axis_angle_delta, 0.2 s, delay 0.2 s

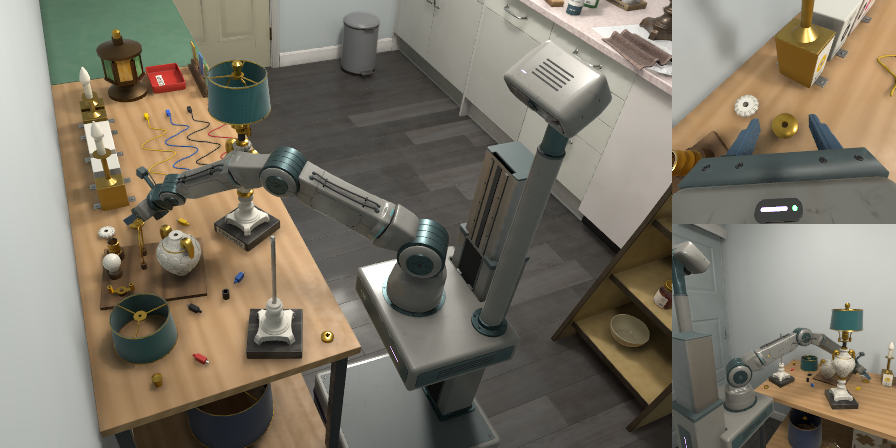R 699 -529 53, 49 -53 -69, -74 -68 0, 70. Base. Camera 659 859 1204, -29 -68 -67, -94 35 5

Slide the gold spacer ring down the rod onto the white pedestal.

position: 0.7 -0.6 -3.0; rotation: 0.88 0.30 -0.38 0.1
base: 0.0 0.0 0.0
